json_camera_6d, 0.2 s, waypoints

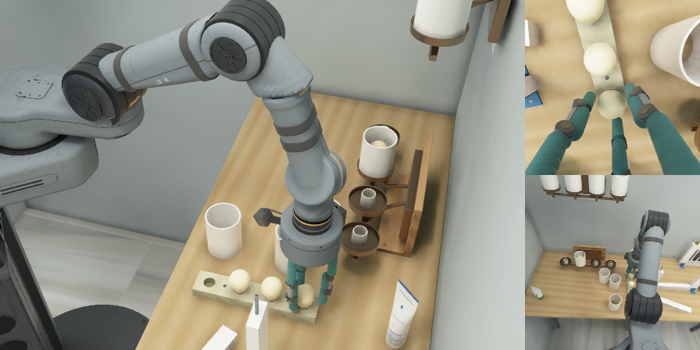R 78 213 1148, 0 71 70, -24 -68 69, 48. Camera 1010, 0 -72 -70
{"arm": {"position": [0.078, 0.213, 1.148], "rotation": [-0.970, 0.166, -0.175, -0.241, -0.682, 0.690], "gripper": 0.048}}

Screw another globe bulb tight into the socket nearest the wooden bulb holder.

{"arm": {"position": [0.078, 0.219, 1.153], "rotation": [-0.971, 0.169, -0.170, -0.240, -0.680, 0.693], "gripper": 0.034}}
